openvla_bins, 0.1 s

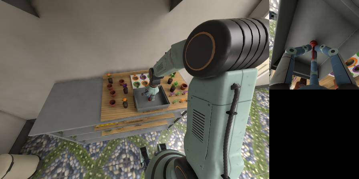R 126 59 723, 0 61 79, -16 -78 60, 9, tips 0 -16 146, 9 6 146, -9 5 146. Base. Camera 668, 0 -61 -79

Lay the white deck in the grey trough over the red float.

128 128 128 128 128 128 45 128 126 128 129 129 128 127 128 128 128 128 128
